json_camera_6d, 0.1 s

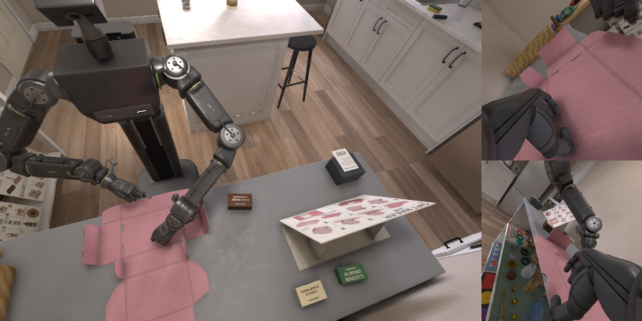R -411 146 874, 29 63 72, 89 10 -44, 28, tips 13 11 90, 13 68 92, 5 37 62, -8 34 55, -18 33 50. L -287 290 830, -7 55 83, 84 -42 35, 14, tips 14 -21 89, 14 -58 89, 5 -37 62, -8 -34 55, -18 -33 50. Base. Camera 1689, 7 -55 -84
{"right": {"position": [-0.411, 0.146, 0.874], "rotation": [0.348, -0.773, 0.531, 0.891, 0.096, -0.444], "gripper": 0.028, "thumb": [0.013, 0.011, 0.090], "index": [0.013, 0.068, 0.092], "middle": [0.005, 0.037, 0.062], "ring": [-0.008, 0.034, 0.055], "little": [-0.018, 0.033, 0.050]}, "left": {"position": [-0.287, 0.290, 0.830], "rotation": [-0.539, -0.721, 0.436, 0.839, -0.418, 0.348], "gripper": 0.014, "thumb": [0.014, -0.021, 0.089], "index": [0.014, -0.058, 0.089], "middle": [0.005, -0.037, 0.062], "ring": [-0.008, -0.034, 0.055], "little": [-0.018, -0.033, 0.050]}, "base": [0.000, 0.000, 0.000]}

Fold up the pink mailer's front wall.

{"right": {"position": [-0.412, 0.152, 0.882], "rotation": [0.348, -0.772, 0.531, 0.892, 0.098, -0.442], "gripper": 0.029, "thumb": [0.013, 0.011, 0.090], "index": [0.013, 0.067, 0.092], "middle": [0.005, 0.037, 0.062], "ring": [-0.008, 0.034, 0.055], "little": [-0.018, 0.033, 0.051]}, "left": {"position": [-0.288, 0.296, 0.841], "rotation": [-0.536, -0.725, 0.433, 0.842, -0.418, 0.342], "gripper": 0.006, "thumb": [0.015, -0.028, 0.088], "index": [0.015, -0.052, 0.089], "middle": [0.005, -0.037, 0.060], "ring": [-0.008, -0.034, 0.053], "little": [-0.017, -0.033, 0.048]}, "base": [0.000, 0.000, 0.000]}
